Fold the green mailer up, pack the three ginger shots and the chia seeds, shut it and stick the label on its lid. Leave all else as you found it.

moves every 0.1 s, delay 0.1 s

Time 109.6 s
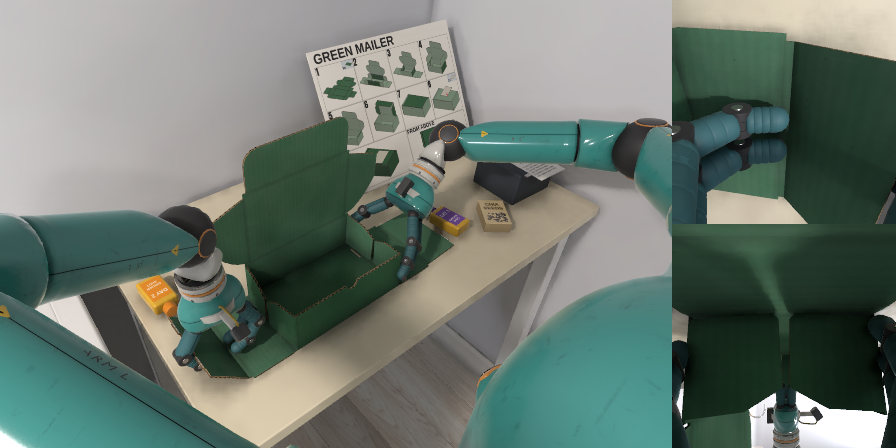C539 R519645413444564448569501428126t500424644i512567648m488575646e620595417 L463648362510599508424512436019t500531630i512495629m488495629e437552297

L504490504i500501499
L505485504499500501500t500496499i500502499
L507480506498500502500m500501499
L510479508498500503500t500496498m500501499
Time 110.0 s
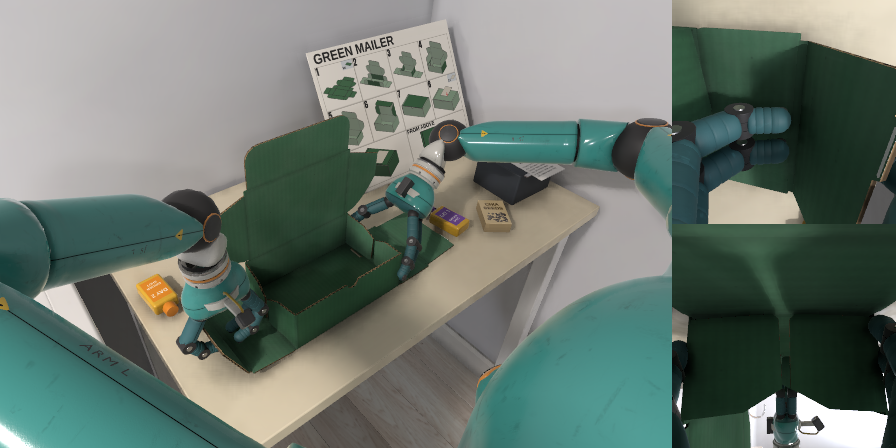C539 R519645413444564448569501428126t500424644i512567648m488575646e620594417 L464643364509599507424512436016t500529630i512496628m488496628e438550297

L512480510497500503500t500496498i500501499m500502499
L514483512497500504500t500496498i500501499
L517486513497500504500t500496499i500502499
L519490515497500504500t500495498m500501499
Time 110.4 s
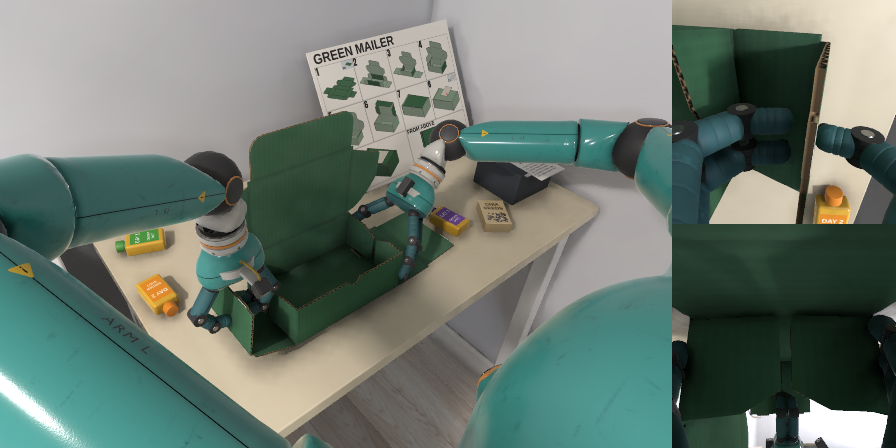C539 R519645413444564448569501428126t500424644i512567648m488576646e620594417 L468635367505600504424507436013t500528629i512497628m488497628e442545302

L519492515498501503500m500502499
L515495511499501501500t500491496i500501499
Lt500487495i500501499
Li500502499
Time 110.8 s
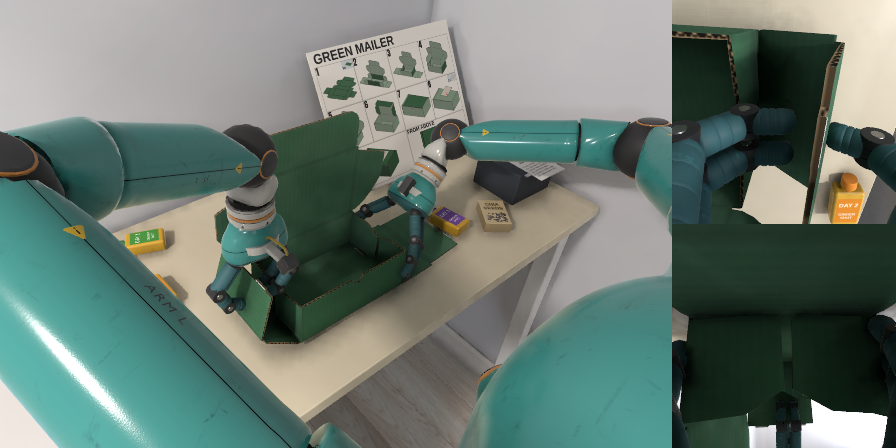C539 R520645414444564447569501428126t500425644i512567648m488577645e620594417 L474631372500600499423499436018t500535631i512499627m488499627e447543310

Lt500485494m500501499
Lm500502499
L505501504t500484495
L501501501502500497500t500486496i500495501m500495501
L496501497504500495500t500492499i500481505m500481505e491500487
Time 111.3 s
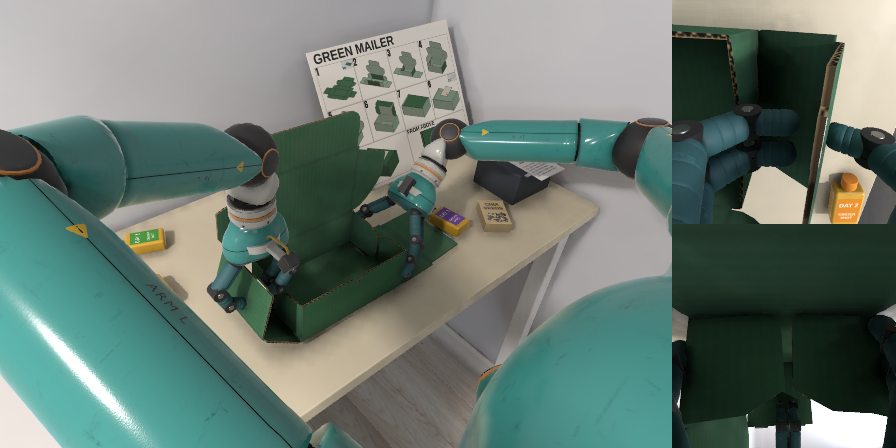C539 R520645414445564447570501428126t500425644i512567648m488577645e620594417 L474631372500600499423499436016t500534631i512501626m488501626e447543310

L492501493505500494500t500499499i500474505m500474505
L489501491505500494500t500502499i500473503m500473503
L487501490505500494500
L487500490505500493500t500502500m500490500
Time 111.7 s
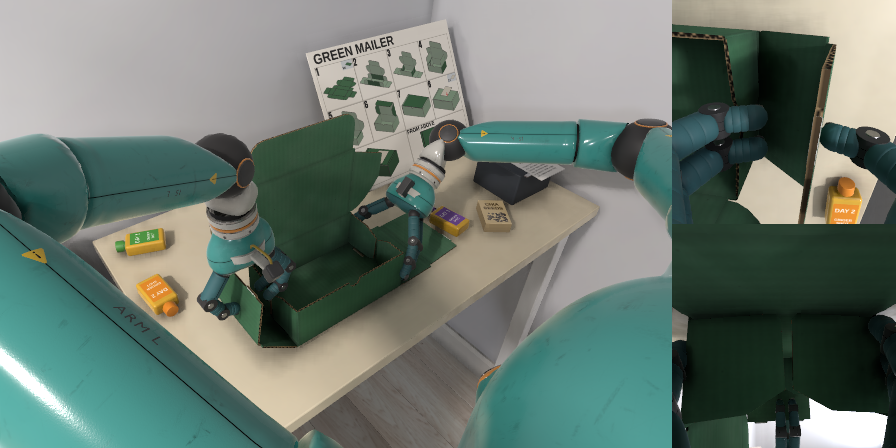C539 R519645413444564447569501428126t500425645i512567648m488577645e619595417 L471631369507600506424509436037t500532630i512478631m488478631e442544302

L488491491506500493500
L489480492506500492500
L490475492506500491500
L489474491507500490500
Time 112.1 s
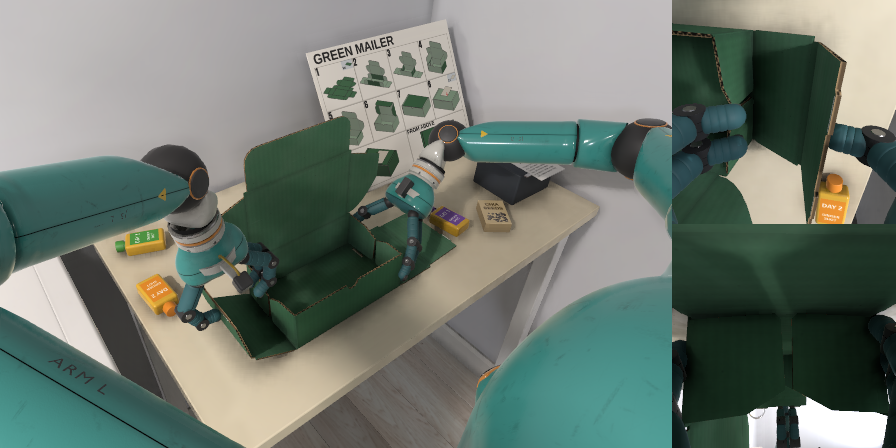C539 R519645413444564447569501428126t500425645i512567648m488576645e619595417 L467628366516598514425521437049t500535630i512468631m488468631e437545289

L488475491508500490500t500499500
L487476491508500490500t500499499
L491484494505500493500
L496494498502500497500
